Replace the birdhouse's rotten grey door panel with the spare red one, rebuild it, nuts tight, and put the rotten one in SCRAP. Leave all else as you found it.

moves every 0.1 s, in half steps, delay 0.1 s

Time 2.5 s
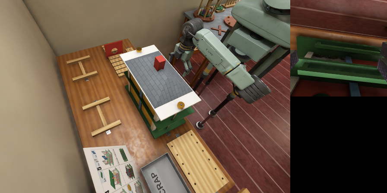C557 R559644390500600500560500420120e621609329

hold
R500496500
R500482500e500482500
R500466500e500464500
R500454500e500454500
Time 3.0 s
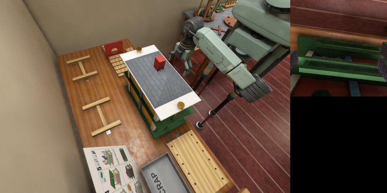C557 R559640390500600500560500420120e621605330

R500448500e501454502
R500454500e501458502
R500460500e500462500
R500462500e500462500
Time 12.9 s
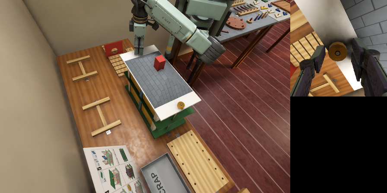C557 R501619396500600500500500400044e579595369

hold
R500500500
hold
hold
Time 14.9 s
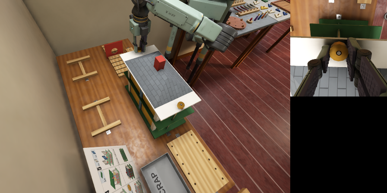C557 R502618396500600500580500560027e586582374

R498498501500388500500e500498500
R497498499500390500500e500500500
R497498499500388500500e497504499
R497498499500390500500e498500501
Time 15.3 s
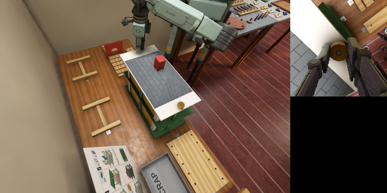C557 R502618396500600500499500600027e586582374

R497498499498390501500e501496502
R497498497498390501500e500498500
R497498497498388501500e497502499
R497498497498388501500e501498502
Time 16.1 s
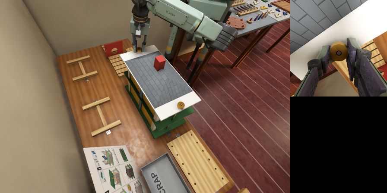C557 R502618397500600501401500490027e586582374

R498498495497388499500e500494504
R498498496497412499510
R500498496497452499500
R500498496500510500500
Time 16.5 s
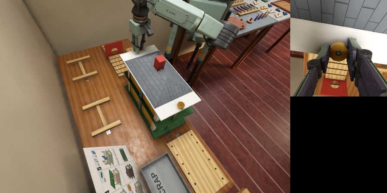C557 R501618396500600500425500434034e587579376

R500500500500568500500
R500500500500600500500e479546477
R500500500499610498500
R500502500500610500500
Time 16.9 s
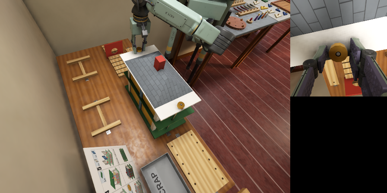C557 R501618396500600500400500492037e583587372

R500500500500610500500e490520492
R500500500500610500500e497504499
R500500500500610500500e498500501
R500500500500610500500e501496502
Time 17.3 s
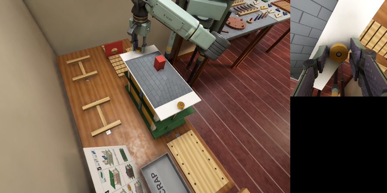C557 R501618396500600500427500568037e582590371

R500500500500610500500e498498501
R500500500500608500500e500500500
R500500500500610500500e500500500
R500500500500612500500e500500500
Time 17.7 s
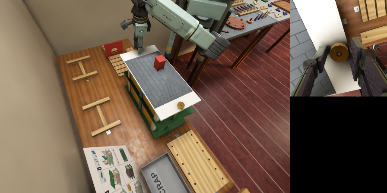C557 R501618396500600500502500600037e581590371

R500500500500610500500e503496501
R500500500500610500500e497504499
R500500500500610500500e499504498
R500500500500612500500e497508497
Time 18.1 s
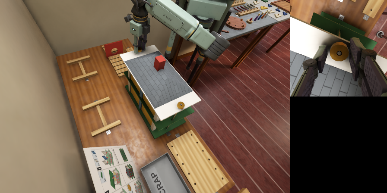C557 R501618396500600500569500573037e581590371

R500500500500608500500e500500500
R500500500500608500500e503496501
R500500500500612500500e500498500
R500500500500612500500e501496502
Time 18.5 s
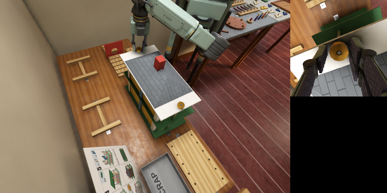C557 R501618396500600500599500488037e581591370

R500500500500610500500e498500501
R500500500500610500500e501498502
R500500500500612500500e501496502
R500500500500612500500e498498501
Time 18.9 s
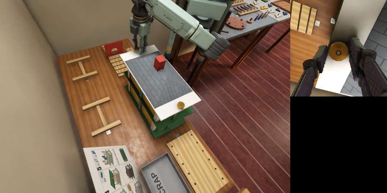C557 R501618396500600500566500425037e582590371

R500500500500610500500
R500500500500588500486
R500502500500546500500
R500500500
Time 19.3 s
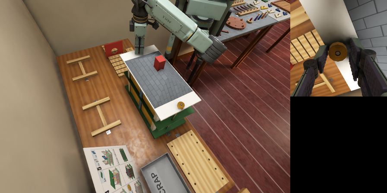C557 R501618396500600500501500400031e580594369

R500500500499502498500
hold
hold
R501500497500498500494
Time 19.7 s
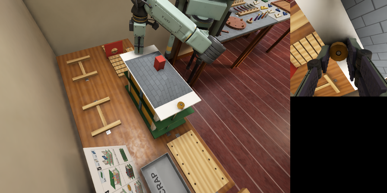C557 R501618396500600500499500400028e579594369

hold
hold
R501500497500452500500
R501500497500406500500
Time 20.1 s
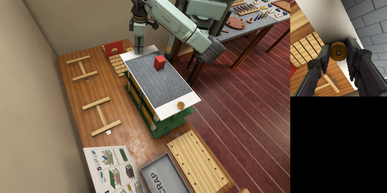C557 R501618396500600500503500400027e579594369

R501500497500388500500e526450519
R501500497500390500500
R499500498498386501500
R499500498497386499500e509474511
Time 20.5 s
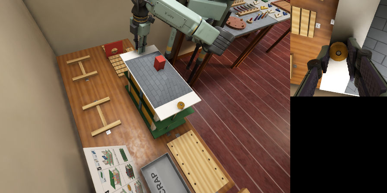C557 R501618396500600500574500433027e584586373

R500500500500384500500e505486506
R499500498500390500500e503496503
R499500498500390500500e497506497
R499500498500386500500e499502498
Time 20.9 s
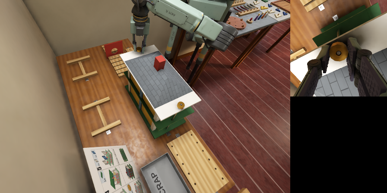C557 R502618396500600500597500523027e585582374

R499500498500390500500e501496502
R497500499500390500500e501498502
R497500499500386500500e498500501
R497500499498390501500e499502498
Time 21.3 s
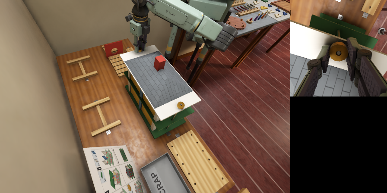C557 R502618396500600500558500581027e586582374

R497500499498388501500e499502498
R497500499498388501500e503494503
R497500497499386503500e501498502
R497500497498390501500e498506496
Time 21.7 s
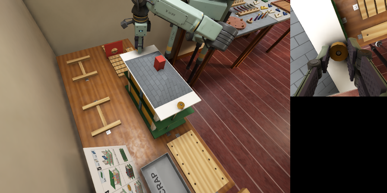C557 R502618396501600500478500597027e585582375

R497500497498390501500e501498502
R498500496498388501500e501498502
R498500496498390501500e503496503
R498500496498390501500e501496502
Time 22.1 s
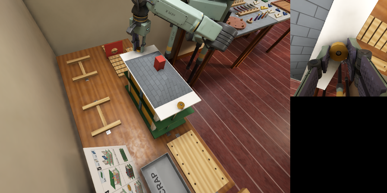C557 R502618396500600501408500540027e586582375

R498500496498388501500e497504497
R498500496498388501500e500498500
R498500496498390501500e501496502
R498500496498396501510
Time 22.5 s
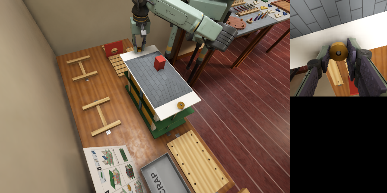C557 R501618396500600500409500459027e586582374

R500500496498432501500
R499498498500482500500
R498498501500540500500e488522488
R500500500499586498500
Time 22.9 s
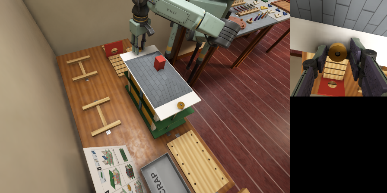C557 R501618396500600500417500444038e586581375

R500502500499608498500
R500500500500610500500
R501500502500612500500
R500500500500608500500e490522492
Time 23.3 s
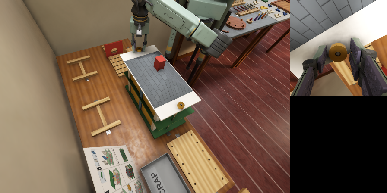C557 R501618396500600500401500512038e583588372

R500502500500612500500e499504498
R502500499500612500500e500500500
R500500500500612500500e503498501
R500500500500610500500e500500500
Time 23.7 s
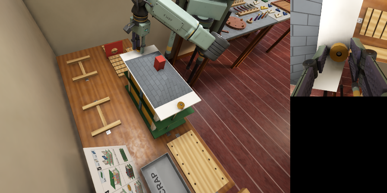C557 R501618396500600500442500582038e581591371

R500500500500612500500e501496502
R500500500500610500500e501496502
R500500500500612500500e497504499
R500500500500610500500e500500500
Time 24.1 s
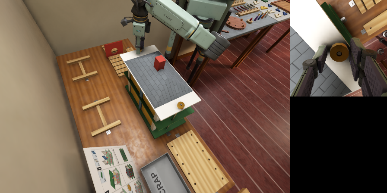C557 R501618396500600500533500594038e581591371

R500500500500610500500e500498500
R500500500500610500500e503498501
R500500500500608500500e503498501
R500500500500612500500e500502500
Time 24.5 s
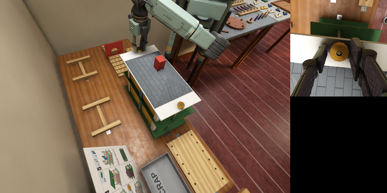C557 R501618396500600500587500549038e581590371

R500498500500612500500e501496502
R500500500500610500500e500500500
R500500500500608500500e500500500
R500502500500608500500e501496502
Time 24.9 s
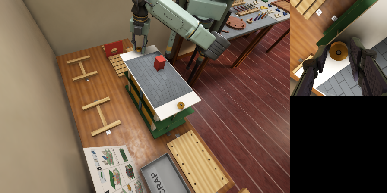C557 R501618396500600500591500458038e581590371

R500500500500612500500e497502499
R500500500500610500500e497506497
R500500500500612500500e495506498
R500500500500604500486
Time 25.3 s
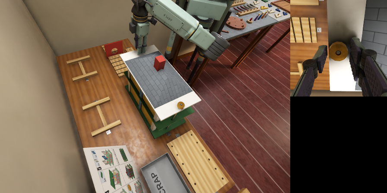C557 R501618396500600500530500405038e581591370

R500500500500566500500
R500502500500526500500
R500500500
hold
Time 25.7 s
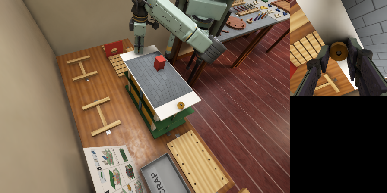C557 R501618396500600500499500400029e579594369

hold
R499500498499498498493
R501500497499498498504
hold
